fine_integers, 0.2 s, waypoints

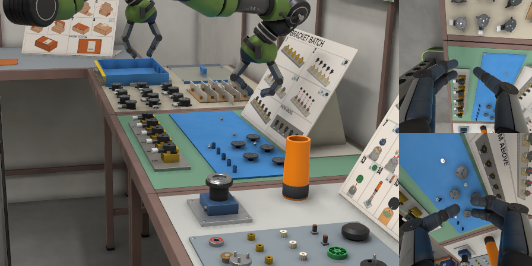R 560 25 936, 0 0 -100, 93 -38 0, 17, tips 0 -17 129, 12 16 131, -12 16 130. L 331 400 991, 0 0 -100, 100 -4 0, 28, tips 0 23 145, 12 -22 147, -12 -22 147. Base. Camera 13 -1514 1311, 24 93 -28, 97 -25 2
56012,2467,93585,-26059,-17491,-7,1664,0,-1744,12921,1151,1643,13067,-1152,1618,13024,33118,40026,99122,22604,21731,1,2797,0,2317,14510,1152,-2182,14684,-1151,-2197,14656,0,0,0

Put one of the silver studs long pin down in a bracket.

55932,2498,93399,-26065,-17484,-7,1725,0,-1785,12911,1151,1698,13034,-1152,1645,13039,33141,39973,98947,22608,21735,3,2783,0,2240,14506,1152,-2258,14698,-1151,-2194,14662,6,-2,1
